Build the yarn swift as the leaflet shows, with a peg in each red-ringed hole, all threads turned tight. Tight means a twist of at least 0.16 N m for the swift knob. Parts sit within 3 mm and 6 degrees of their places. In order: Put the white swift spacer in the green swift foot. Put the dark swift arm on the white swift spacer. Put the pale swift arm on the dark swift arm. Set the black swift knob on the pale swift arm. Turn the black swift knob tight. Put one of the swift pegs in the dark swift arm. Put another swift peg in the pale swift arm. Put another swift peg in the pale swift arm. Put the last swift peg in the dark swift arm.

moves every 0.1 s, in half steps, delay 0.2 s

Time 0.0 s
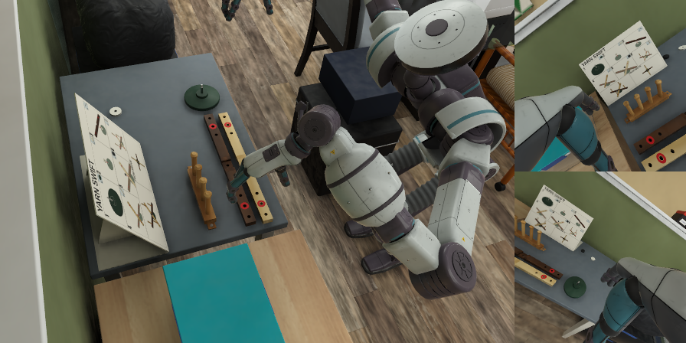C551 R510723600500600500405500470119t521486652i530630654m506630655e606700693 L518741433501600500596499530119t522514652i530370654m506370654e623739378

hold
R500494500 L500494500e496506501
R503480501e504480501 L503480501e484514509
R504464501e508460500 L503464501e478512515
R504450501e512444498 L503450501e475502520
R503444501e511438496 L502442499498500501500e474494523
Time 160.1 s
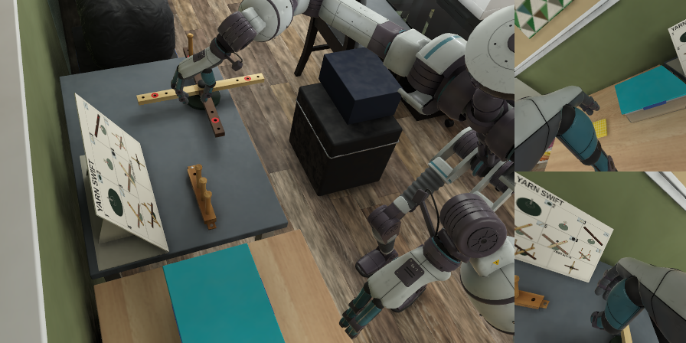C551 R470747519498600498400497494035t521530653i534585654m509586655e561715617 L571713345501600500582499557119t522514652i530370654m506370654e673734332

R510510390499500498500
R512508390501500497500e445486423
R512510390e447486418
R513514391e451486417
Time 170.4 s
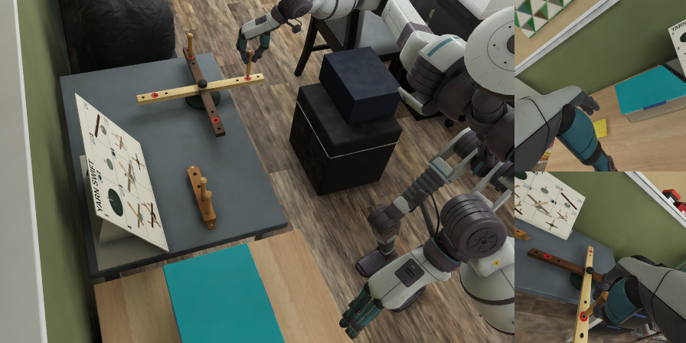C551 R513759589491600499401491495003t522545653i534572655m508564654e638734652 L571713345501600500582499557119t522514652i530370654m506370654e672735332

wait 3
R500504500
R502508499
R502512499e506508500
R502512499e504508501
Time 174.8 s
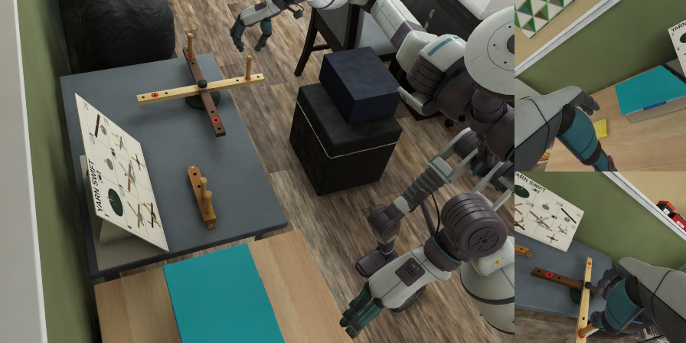C551 R510741577491600498401491495035t522530653i534586654m509586654e626731651 L572713345501600500582499557119t522514652i530370654m506370654e672735332

R471510392499500498500e403474469
R473508393e401474464
R473508393499500498500e399476458
R473510391
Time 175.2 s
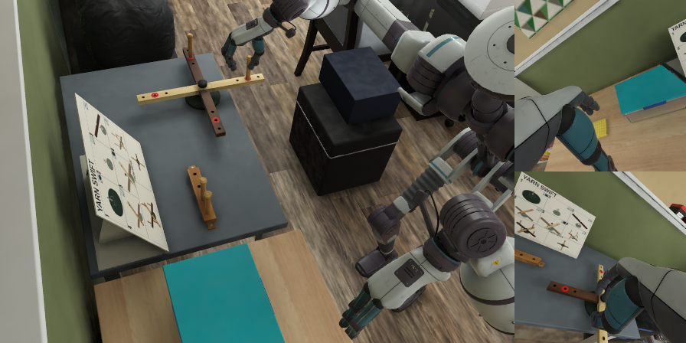C551 R505743555493600499400493494035t522530653i534586654m509586654e606725646 L571713345501600500582499557119t522514652i530370654m506370654e672735332

R471510392501498497500
R471510392
R473508391
R473510393500500500500
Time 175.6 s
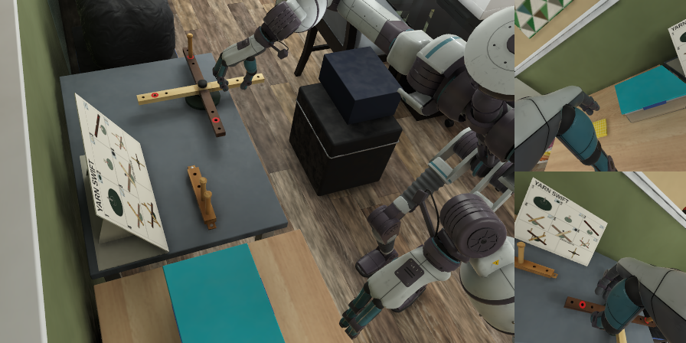C551 R499745533495600499400495494035t522530653i534586654m509586654e585720636 L571713345501600500582499557119t522514652i530370654m506370654e672735332

R471508394499500498500
R473510393
R471510394e420484418
R471510392500498500500e425484414
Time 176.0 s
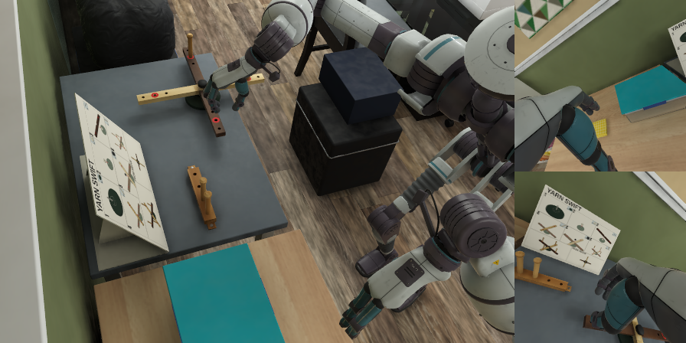C551 R493747511497600499400497494035t522530653i534586654m509586654e566717621 L571713345501600500582499557119t522514652i530370654m506370654e672735332

R473508391e429482411
R473510393499500498500
R471508394499500498500
R471512394
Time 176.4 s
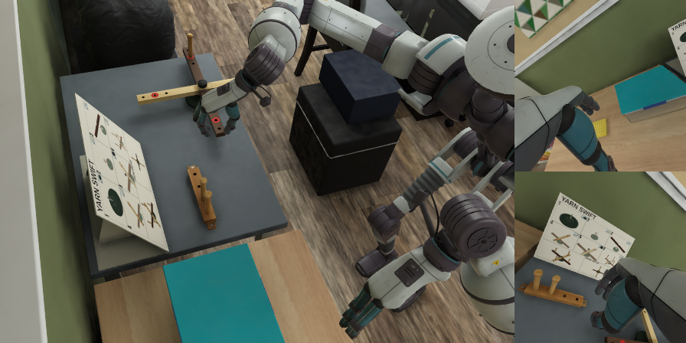C551 R488749488498600500400498493035t522530653i534586654m509586654e550714603 L571713345501600500582499557119t522514652i530370654m506370654e673735332

R473516393
R476524403500500500500e460494410
R483540430
R490554459
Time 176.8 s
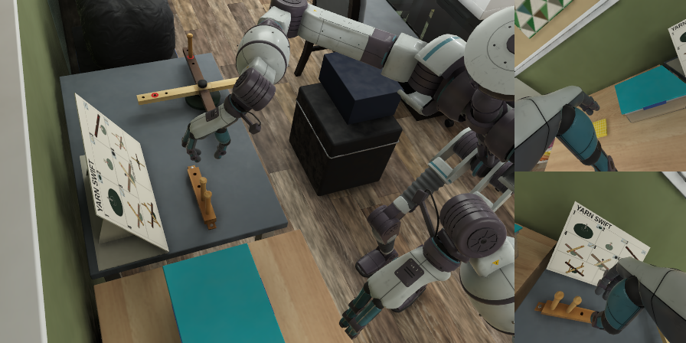C551 R482751466500600500400500493035t522530653i534586654m509586654e538713583 L571713345501600500582499557119t522514652i530370654m506370654e672735332

R496562487
R499558498
R501556504
R501554502
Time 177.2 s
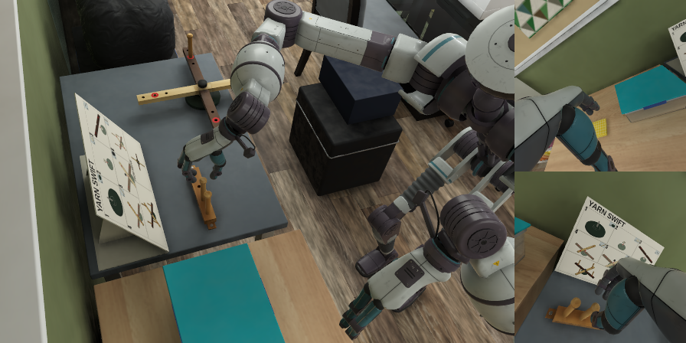C551 R480762458500600500400500493035t522530653i534586654m509586654e534715573 L571713345501600500582499557119t522514652i530370654m506370654e673734332

R500542500e501510502
R500530500e500504500
R500516500500498500500
R501510502
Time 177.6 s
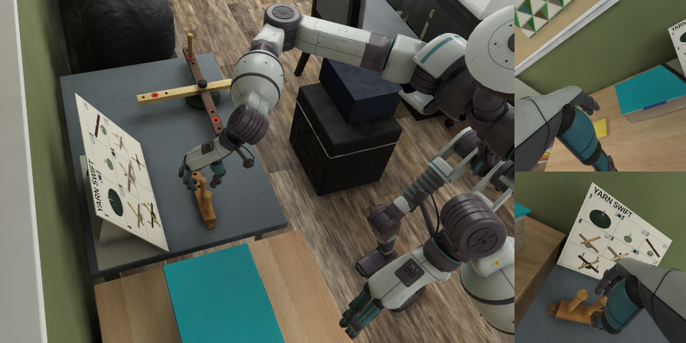C551 R480772459500600500400500493035t522530653i534586654m509586654e534719574 L571713345501600500582499557119t522514652i530370654m506370654e673734332

R501506502
hold
R500502500
hold
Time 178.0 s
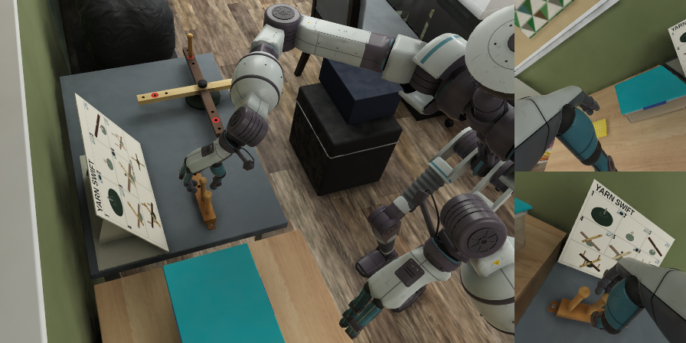C551 R480774459500600500400500492035t522530653i534586654m509586654e534719574 L571713345501600500582499557119t522514652i530370654m506370654e673734332

hold
Ri500501500
Rt500503500i500498500m500496500
Rt500504500i500497500m500495500
Rm500495500
Rt500503500i500497500m500495500
Rt500503500i500497500m500495500
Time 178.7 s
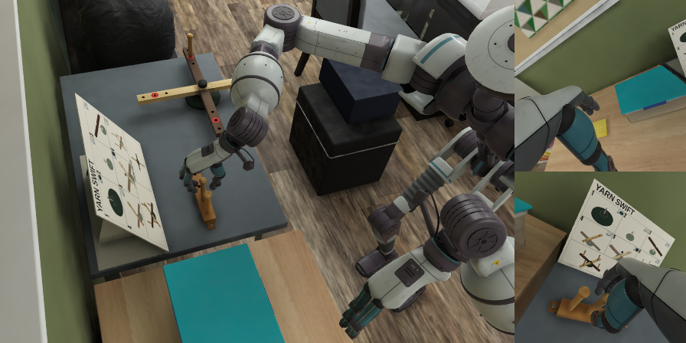C551 R480774459500600500400500492031t522533653i534584654m509582654e535719574 L571713345501600500582499557119t522514652i530370654m506370654e673735332

Ri500497500m500495500
Rt499503500i500497500m500495500
Rt499503500i500497500m500495500
Rt500503500i500497500m500495500
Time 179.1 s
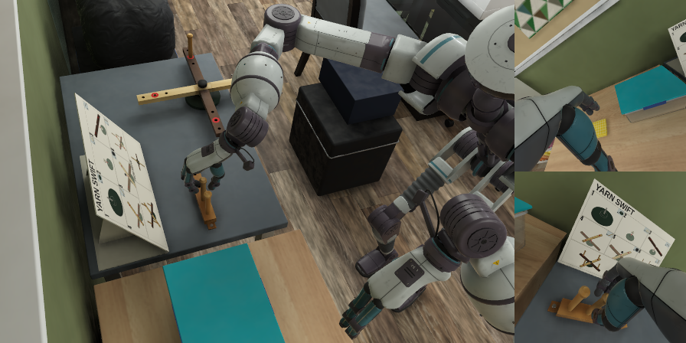C551 R480774459500600500400500492022t522536653i534581654m509576654e535719574 L571713345501600500582499557119t522514652i530370654m506370654e673735332

Rt500504500i500497500m500495500
Rt500504500i500497500m500495500
Rt500504500i500496500m500495500
Rt500504500m500496500
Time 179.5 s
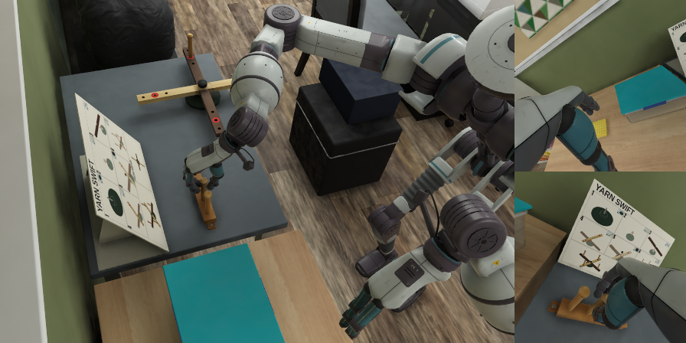C551 R480774459500600500400500492014t521540653i534577654m509570655e535719574 L571713345501600500582499557119t522514652i530370654m506370654e673735332

Rt500504500i500496500
Rt500503499i500499500m500499499
Rt501507498i499497499m499497498
Rt502512496i499495498m499495497
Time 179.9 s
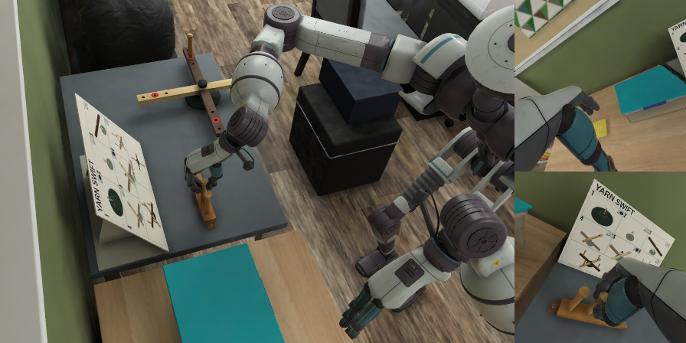C551 R480774459500600500400500492006t521543653i534574655m509565655e535719574 L571713345501600500582499557119t522514652i530370654m506370654e673735332

Ri499494498
R500494500t501509498i499493498m500498500
R500484500t501503500i499495499m500500501
R500472500t502502500
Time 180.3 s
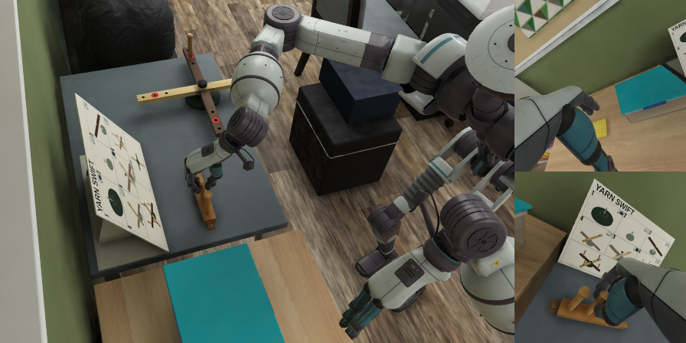C551 R480774459500600500400500492001t521547652i534575655m508561652e535719574 L571713345501600500582499557119t522514652i530370654m506370654e673735332

R500464500t502504499i499494498
R497456503t502507498m500499499
R493450511t502504498i499495498m500500499
R483454534t502503499i499496499m500501500e510480524
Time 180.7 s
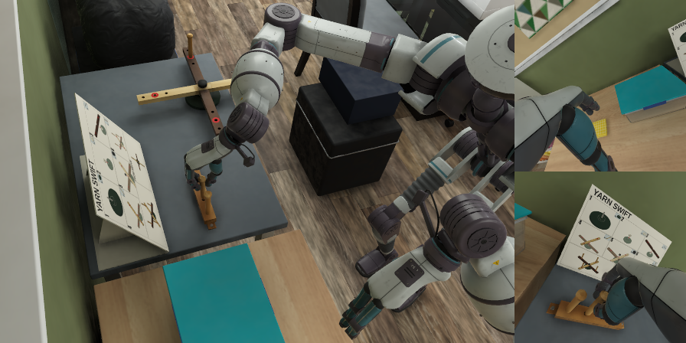C551 R480769459500600500400500492002t521546653i534574655m508561653e535718575 L571713345501600500582499557119t522514652i530370654m506370654e673735332

R474462558e517482543
R464474580e523494556
R457482593t502504499e531498566
R453490598500502500500
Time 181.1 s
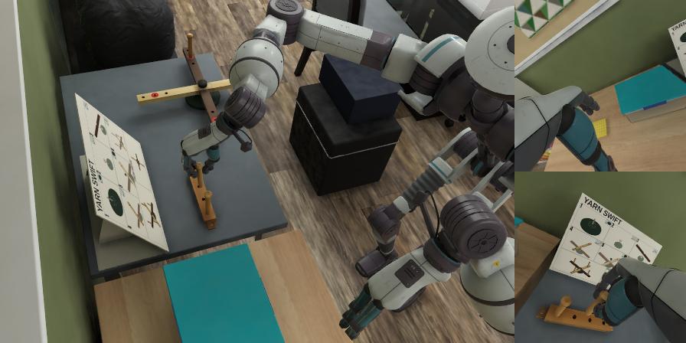C551 R477760465500600500400500492002t521545653i534574655m508561653e536715579 L571714345501600501582499557119t522514652i530370654m506370654e672735332

R453490598t502505499i499495498m500499500
R455496598t502506498i499494498
R454492596t502507498
R455494598e532500551
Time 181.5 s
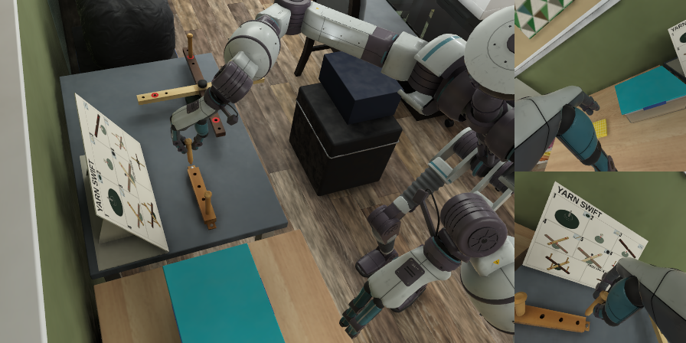C551 R468758485500600500400500493002t521545653i534574655m508561653e543715592 L572713345501600500582499557119t522514652i530370654m506370654e673735332

R455494600t502508498i498494498m500499499e534500550
R455490598t502506499m500499500e529502541
R455490598t503507498e529502539
R453490598t503509498i499493498m500498500e528500535
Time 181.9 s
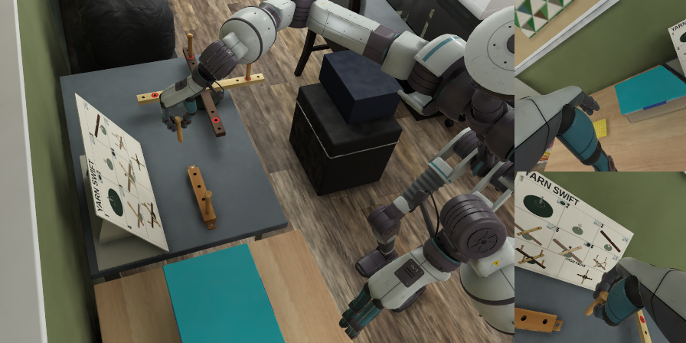C551 R458756505500600500400500493001t521546653i534574655m508561653e549716603 L571713345501600501582499557119t522514652i530370654m506370654e673735332

R455492598t503511497i499492498m500498499
R454492596t503512496i499491497m500497498
R455494598
R455492598i498489497m500497499
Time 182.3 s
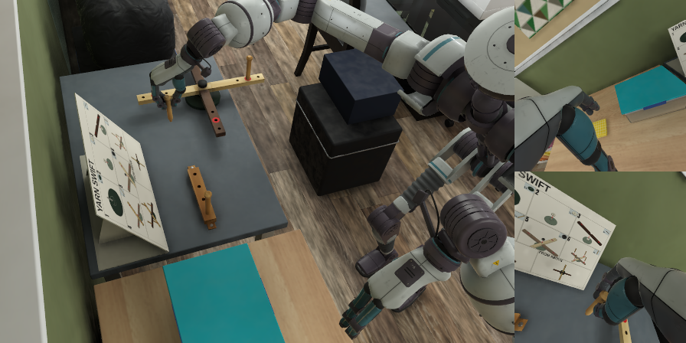C551 R449754525500600500400500493000t521546653i534574655m508560653e555716610 L571713345501600501582499557119t522514652i530370654m506370654e672735332

R455492598
R459494590
R463500578
R471506561
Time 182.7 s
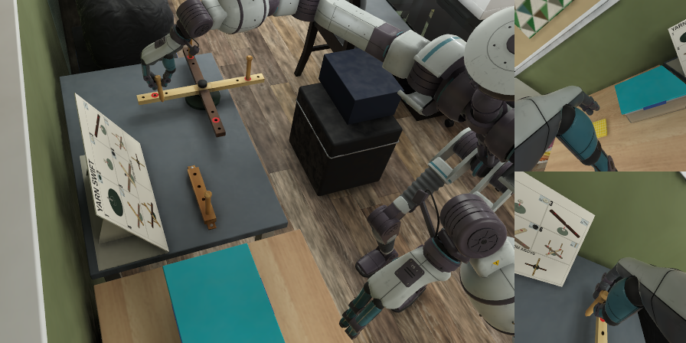C551 R439752545500600500400500493000t521546653i534574655m509559653e558717614 L571713345501600500582499557119t522514652i530370654m506370654e672735332

R478516544
R488520529e503496503 Le502500499
R494520514t503510497i498491497
R497512505t503508498i498492497m500499500
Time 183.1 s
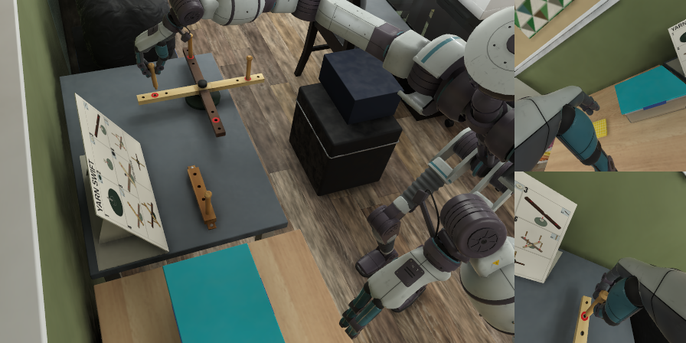C551 R433754558500600499400500493000t521546653i534574655m509559653e559718615 L571713345501600500582499557119t522514652i530370654m506370654e672735332

R500510500
R500504500
R500504500
hold
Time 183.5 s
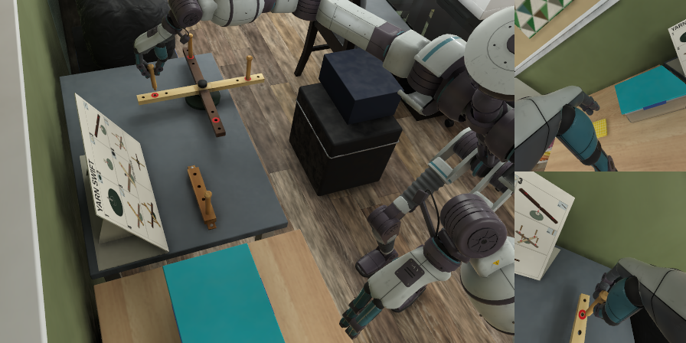C551 R432757560500600500400500493000t521546653i534574655m509558653e560717616 L571713345501600500582499557119t522514652i530370654m506370654e673735332

hold
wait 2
R503504501494500502500
R503508501491502505500
R503512503489502505500t504510497i498491497
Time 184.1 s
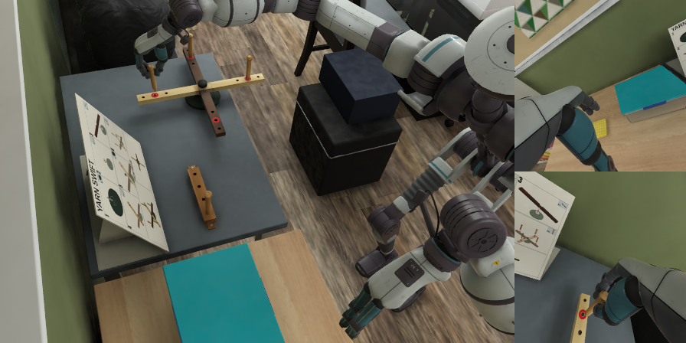C551 R432757560500600500400500493000t521545653i534574655m509558653e560717616 L571713345501600500582499557119t522514652i530370654m506370654e673735332

R503512501491500505500t504509498
R501512502
R500512500t503509498i498492497
R499512498
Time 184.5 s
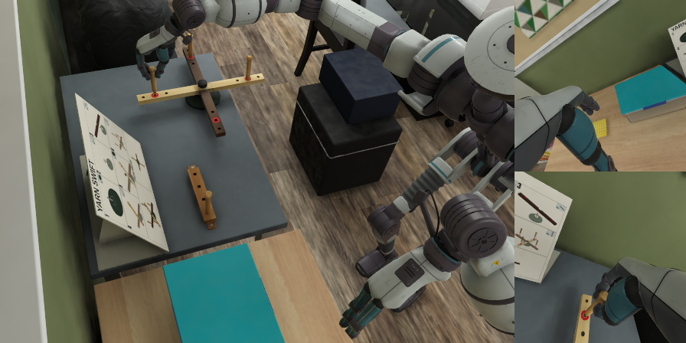C551 R433759560496600493400496494000t522545653i534574655m509558653e563718618 L571713345501600500582499557119t522514652i530370654m506370654e673735332

R500512500
R500512500
R500510500
R500510500
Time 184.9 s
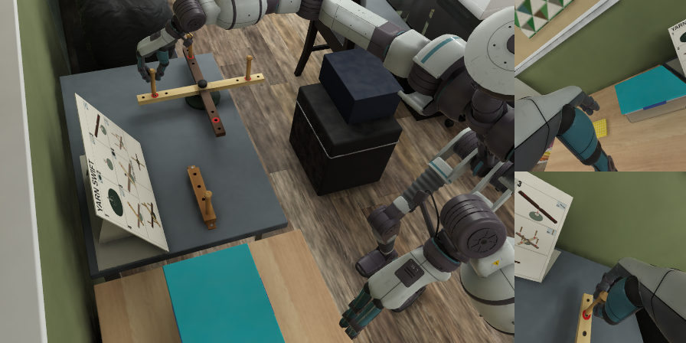C551 R432762560496600493400496494000t522545653i533574655m509558653e563719619 L571713345501600501582499557119t522514652i530370654m506370654e673735332

R500510500
R500500500i499491497
Rt503511497m500499499
hold
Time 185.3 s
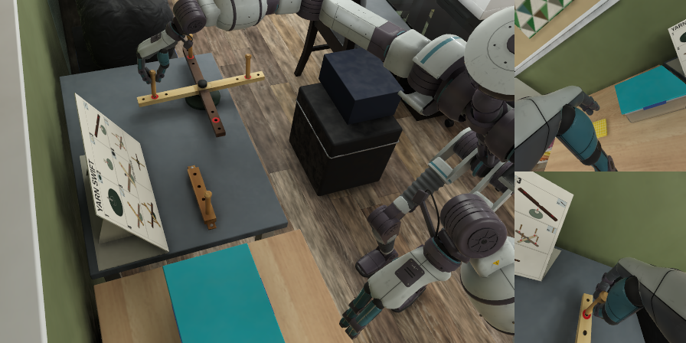C551 R433763560496600493400495494000t522545653i533574655m509558653e563719619 L572713345501600500582499557119t522514652i530370654m506370654e673735332

Ri498491497
hold
hold
R500496500t502509497
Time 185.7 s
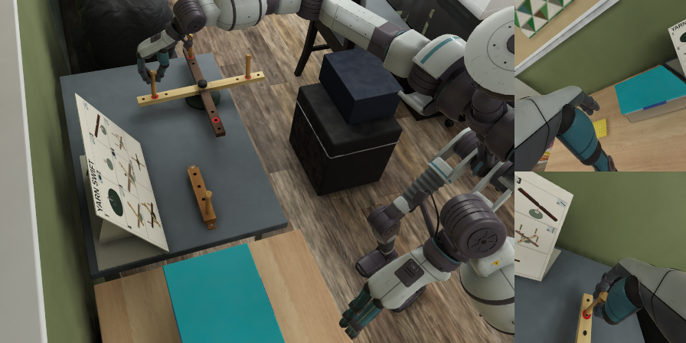C551 R432763560496600493400495494000t522546653i534573655m509558653e563719619 L571713345501600500582499557119t522514652i530370654m506370654e673735332

R500492500
R500486500
R500484500
R500486500
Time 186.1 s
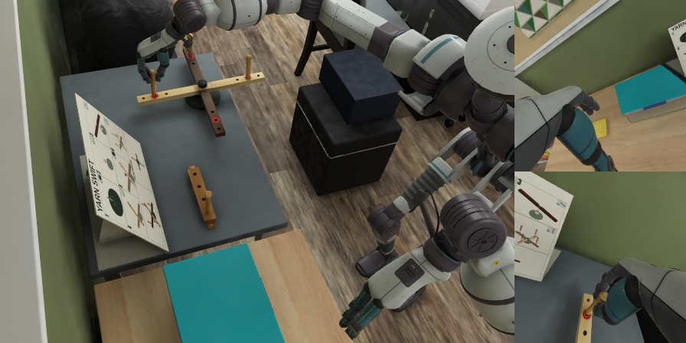C551 R432762560496600493400495494000t522545653i534573655m509558653e563719619 L571713345501600500582499557119t522514652i530370654m506370654e673735332

hold
hold
hold
R500498500
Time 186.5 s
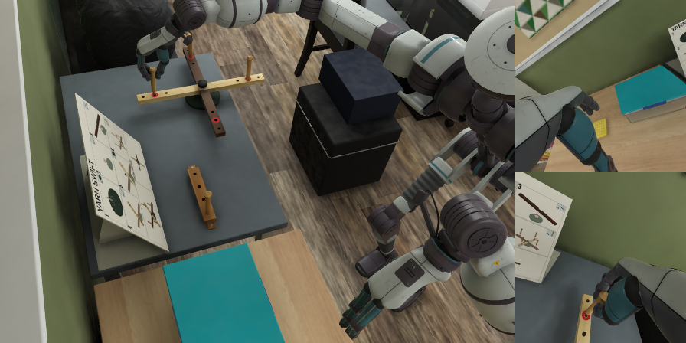C551 R433760560496600493400496494000t522545653i534573655m509558653e563719619 L571713345501600500582499557119t522514652i530370654m506370654e673735332

hold
Rm499500500
hold
hold
R500502500
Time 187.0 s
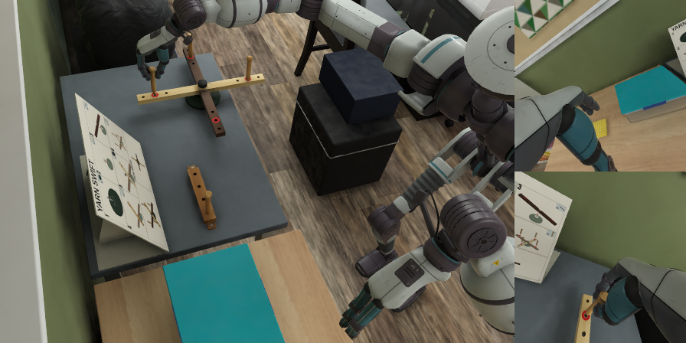C551 R433760560496600493400496494000t522545653i534573655m509558653e563719619 L571713345501600500582499557119t522514652i530370654m506370654e673735332

R501506502t503505499i499494499m501501501
R503508503
R503510503i499494498
R501510502t502508498i498493497m500499499
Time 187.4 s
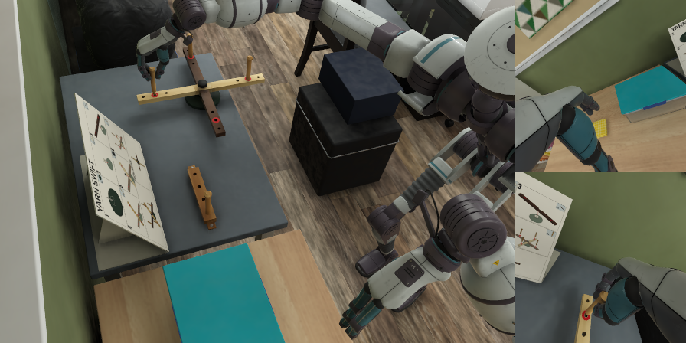C551 R433760560496600493400496494001t522545653i534574655m508559653e563719619 L571713345501600500582499557119t522514652i530370654m506370654e673735332

R500512500t502509497i498492497
R499512498t502510497
R500512500
R500512500
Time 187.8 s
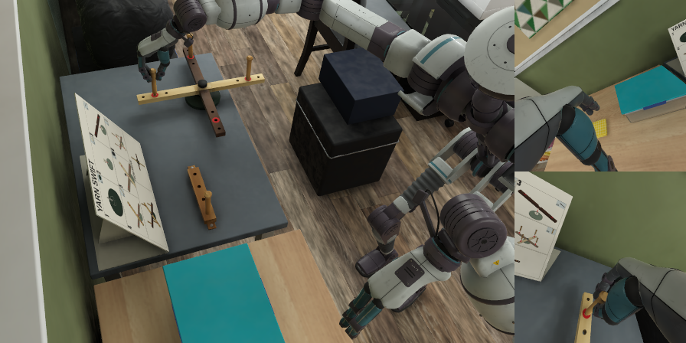C551 R433762561496600493400495494001t522545653i534574655m509559653e564719619 L571713345501600500582499557119t522514652i530370654m506370654e673735332

R501512502
R500508500
R500504500
hold
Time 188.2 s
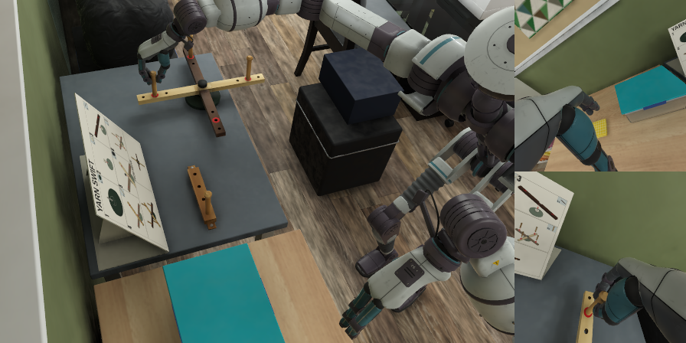C551 R433765560496600493400496494001t522545653i534574655m509559653e564719619 L571713345501600500582499557119t522514652i530370654m506370654e673735332

hold
Rt502507498i499494498
Rt501502500i500498500
Rt500499500i500501500m500501500
hold
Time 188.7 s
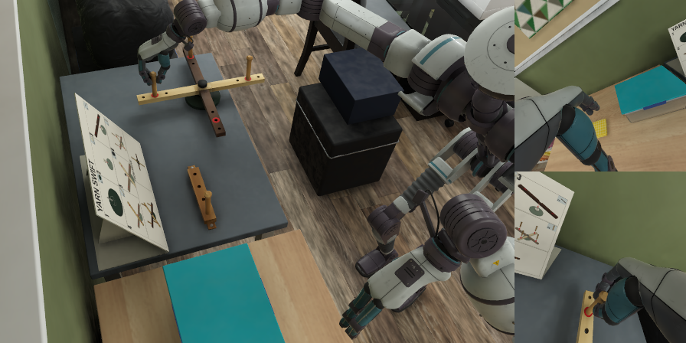C551 R433765560496600493400495494001t522545653i534574655m509559653e564719619 L571713345501600500582499557119t522514652i530370654m506370654e673735332

Ri500501499m500502500
Rt500499500
Rt500497500i500503500m500504501
Rt500493500i499507500m500511501
Rt500491500i499509500m500517501
Rt500490500i500510500m500519501
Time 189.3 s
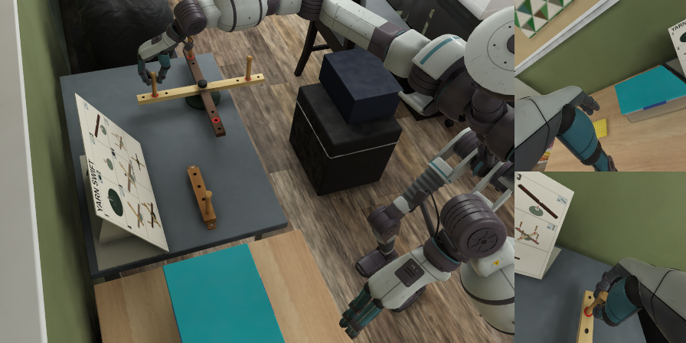C551 R433765560496600493400496494006t522543653i534577654m509561653e564719619 L571713345501600500582499557119t522514652i530370654m506370654e673735332

Rt500492500i500507500m500515501
Rt500496500i500503500
Ri500499500
hold
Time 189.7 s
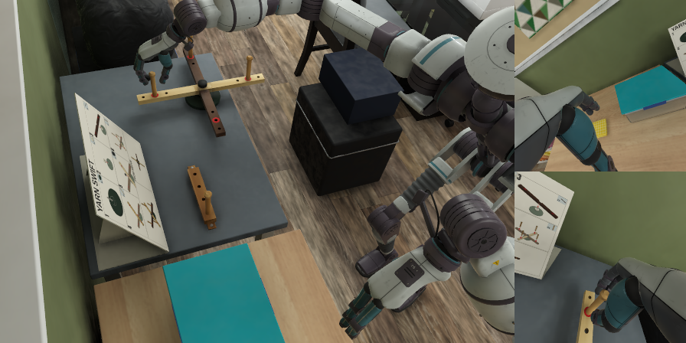C551 R433765560496600493400496494033t522532653i534588655m509582654e564719619 L571713345501600500582499557119t522514652i530370654m506370654e673735332

R500498500i500498500
R500490500i500498500
R500480500
R500470500
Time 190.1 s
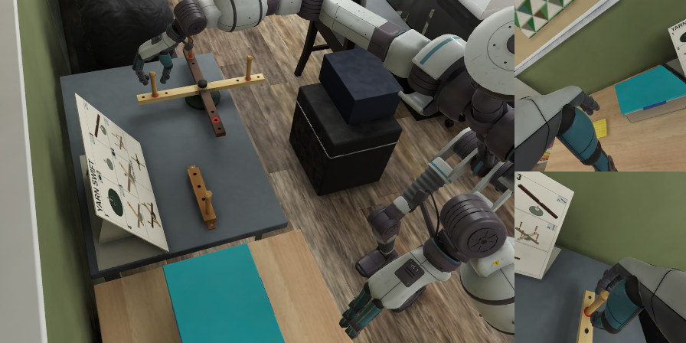C551 R433765560496600493400496494036t521530653i534587655m509586654e564719619 L571713345501600500582499557119t522514652i530370654m506370654e673735332

R500458500
R500440500
R499426496
R505420482
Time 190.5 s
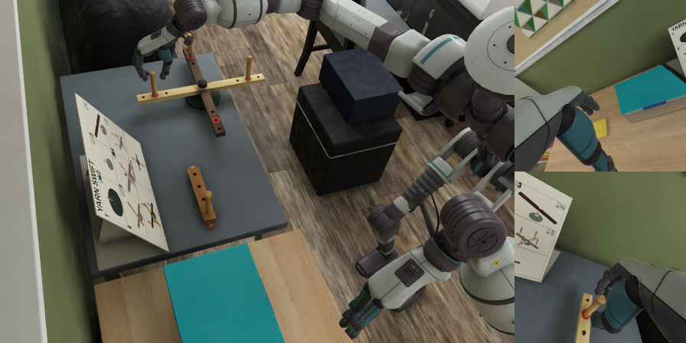C551 R433759561496600493400495494035t521530653i534585655m509586654e563719619 L571713345501600500582499557119t522514652i530370654m506370654e673735332

R514426464501500497500
R528452435
R539482409e488490487 Le500500500
R545504396504498499500
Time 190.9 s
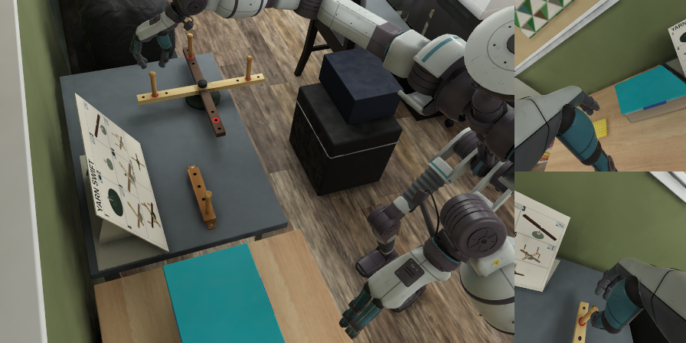C551 R434744557496600493400496494035t521530653i534585655m509586654e561717617 L571713345501600500582499557119t522514652i530370654m506370654e673735332

R547508395
R546512398
R545512396501500497500
R545510396e472494469
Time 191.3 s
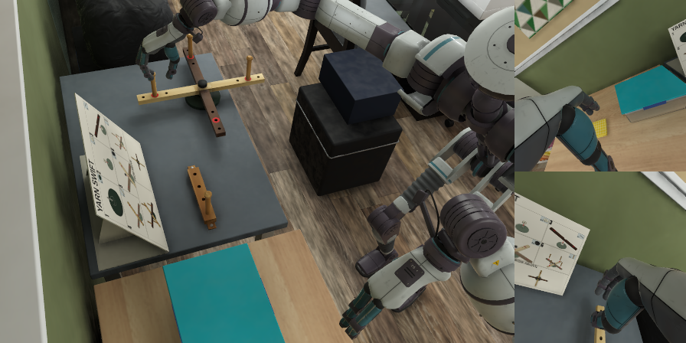C551 R443742538497600495400496493035t521530653i534585655m509586654e559716614 L571713345501600500582499557119t522514652i530370654m506370654e673735332

R547510395501500497500e470490465
R547508395e469492459
R547510395501498497500e468498458
R546510398e467496454
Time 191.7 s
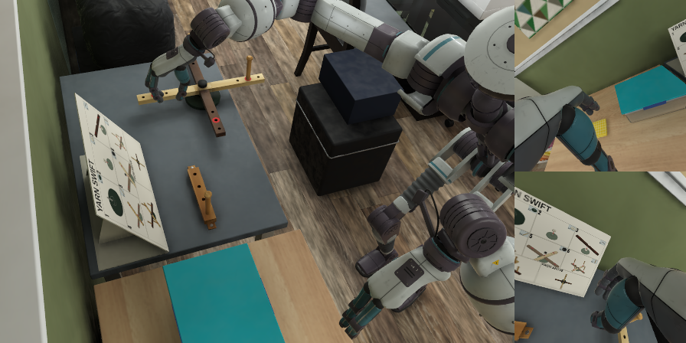C551 R453745517497600496400497493035t521530653i534585655m509586654e554715608 L571713345501600500582499557119t522514652i530370654m506370654e673735332

R545512396501500497500e462492445
R545510396504500499500e463492440
R545510396e461494435
R545508396e462494432
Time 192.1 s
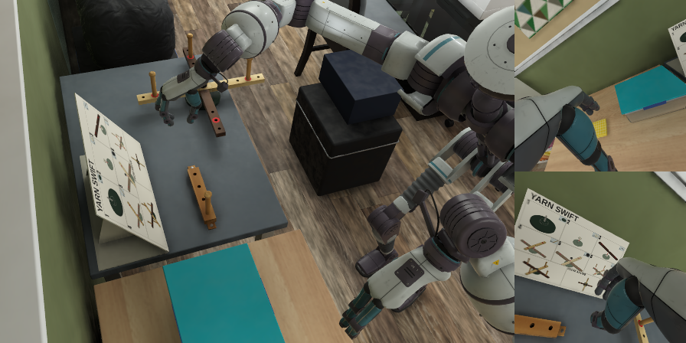C551 R462747495499600496400498493035t521530653i534585655m509586654e547714599 L571713345501600500582499557119t522514652i530370654m506370654e672735332

R546512398501500497500e466496429
R545508396e464496423
R545508396501498497500e467488420
R548522399
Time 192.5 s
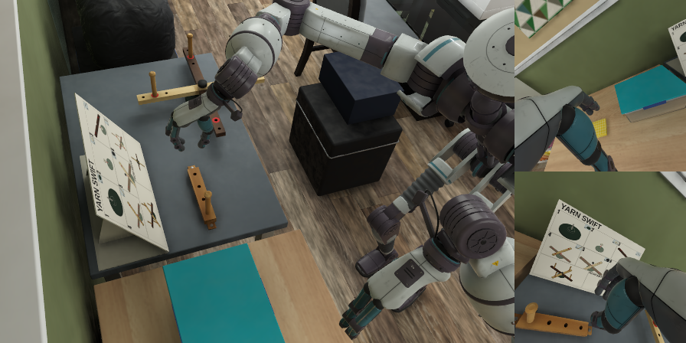C551 R472749474499600498400499493035t521530653i534585655m509586654e539713585 L571714345501600501582499557119t522514652i530370654m506370654e672735332

R541516402502500499500
R535544429
R519554454
R509560482e496516487
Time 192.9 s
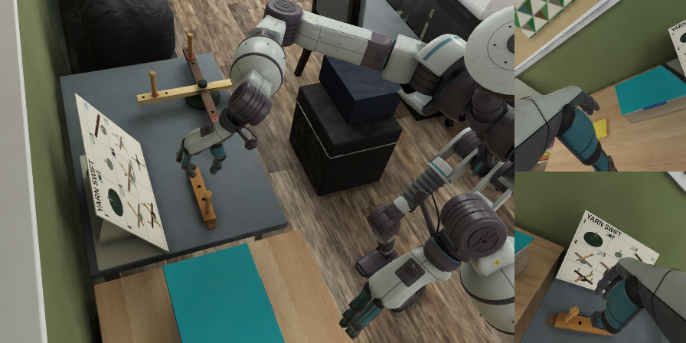C551 R482752453500600500400500493035t521530653i534585655m509586654e533712569 L572713345501600500582499557119t522514652i530370654m506370654e673735332

R505558496
R501554502
R501556502
R500544500
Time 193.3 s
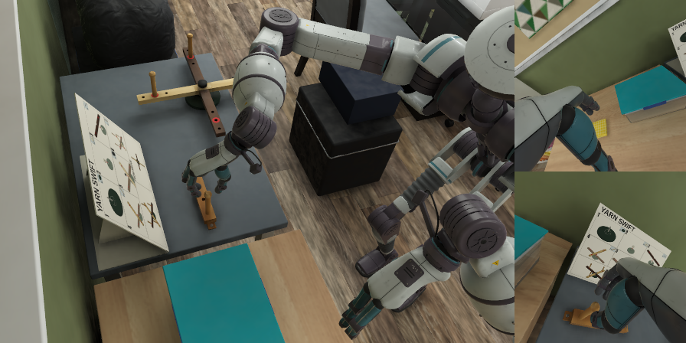C551 R484763447500600500400500493035t521530653i534585655m509586654e531716564 L571713345501600500582499557119t522514652i530370654m506370654e673734332

R500534500
R500520500
R500512500
R500506500
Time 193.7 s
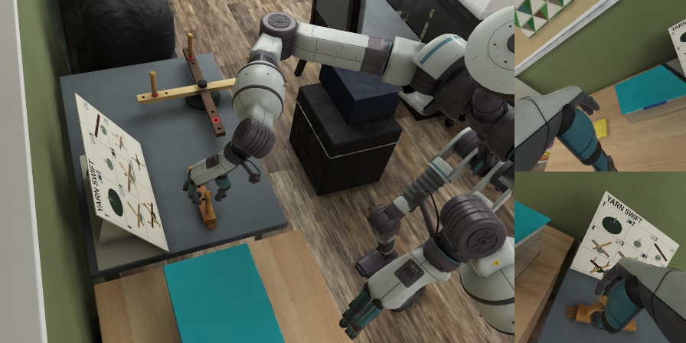C551 R484773447501600500400501493035t521530653i534585655m509586654e531720564 L571713345501600500582499557119t522514652i530370654m506370654e673735332

hold
R500502500
hold
hold
